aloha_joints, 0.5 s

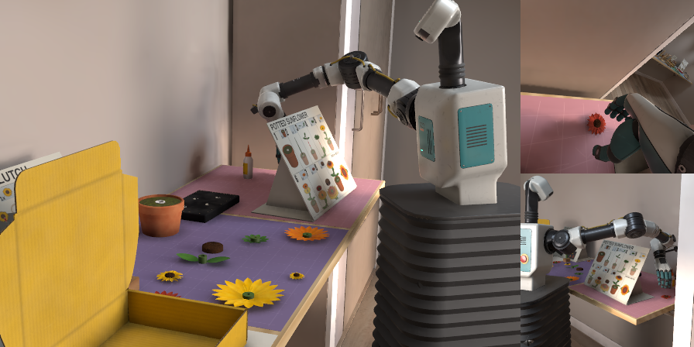R joints -21 109 71 -88 96 -41, 312 -625 69, 0 -1 -100, -90 -43 1, 62, tips 15 8 124, 21 85 125, 4 85 125, -12 86 122, -28 88 109. Torso joints 225. Base. Camera 867 1584 573, -20 -95 -24, -98 20 2
[-0.364, 1.906, 1.231, -1.545, 1.671, -0.724, 0.65, 0.015, 0.008, 0.124, 0.021, 0.085, 0.125, 0.004, 0.085, 0.125, -0.012, 0.086, 0.122, -0.028, 0.088, 0.109, 0.225, 0.000, 0.000, 0.000]

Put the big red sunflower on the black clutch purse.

[-0.371, 1.910, 1.228, -1.538, 1.668, -0.725, 0.65, 0.015, 0.009, 0.124, 0.021, 0.085, 0.125, 0.004, 0.085, 0.125, -0.012, 0.087, 0.122, -0.027, 0.088, 0.109, 0.225, 0.011, 0.002, -0.036]
